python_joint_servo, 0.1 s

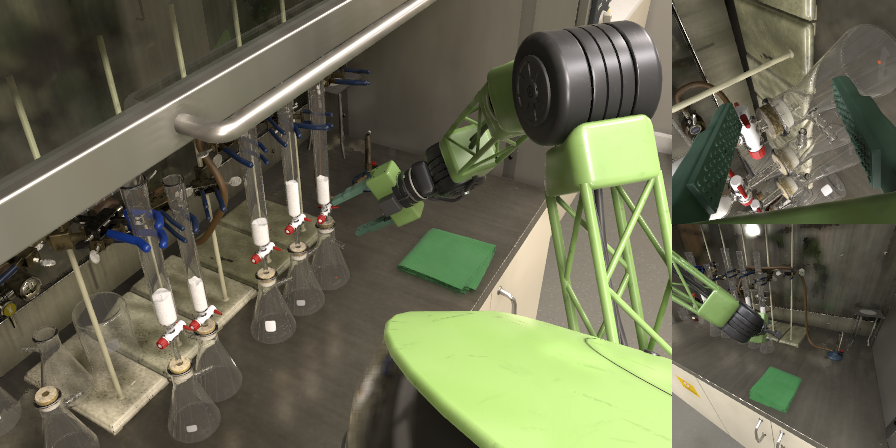R joints -3 32 105 83 47 -36, 896 222 1044, 35 75 -57, -24 -51 -82, 69. Torso joints 551. Base. Camera -178 390 1823, 80 -11 -59, -16 -99 -4
arm.servo_j([-0.056, 0.565, 1.837, 1.442, 0.819, -0.622])
arm.gripper.move(0.069)
torso.move(0.551)
base.move(0.000, 0.000, 0.000)

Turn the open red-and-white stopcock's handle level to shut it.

arm.servo_j([-0.053, 0.567, 1.843, 1.443, 0.818, -0.631])
